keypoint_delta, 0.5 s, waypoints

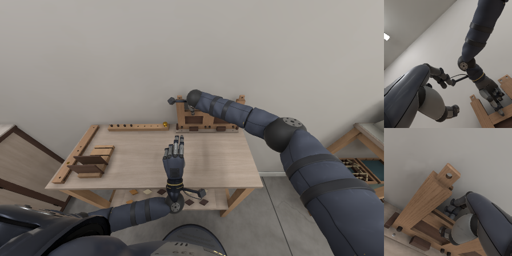R 6 467 562, 3 98 17, 0 -17 99, 18, tips 15 30 124, 24 63 125, 6 63 125, -10 43 56, -22 42 51. L -49 428 316, -1 -3 100, -1 100 3, 45, tips 15 -17 125, 24 -76 125, 6 -76 125, -10 -40 66, -22 -39 60. Base. Head 12 47. Camera 616, 0 73 68, 100 0 0

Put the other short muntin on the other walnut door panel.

R500494499500501494500499507t500496500i500504500m500504500r501500501l501499501 L460519543517527486532583504t501485499i500513500m500512500r500500500l500500499 B500500499 E501500
